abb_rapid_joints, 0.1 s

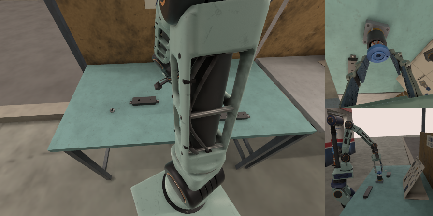R joints -8 8 -24 131 -37 36 96, 376 -207 130, 6 -44 -90, 99 14 0, 57. Torso joints 344. Camera -11 102 624, 57 -27 -78, -43 -90 0
MoveAbsJ [-8.1,8.3,-23.8,130.9,-36.7,36.2,95.6], vmax, fine, tool0;
g_MoveTo 56.5;
Set_torso [343.8];

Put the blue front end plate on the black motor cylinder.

MoveAbsJ [-8.1,8.9,-23.9,131.1,-36.9,35.6,95.9], vmax, fine, tool0;
g_MoveTo 45.2;
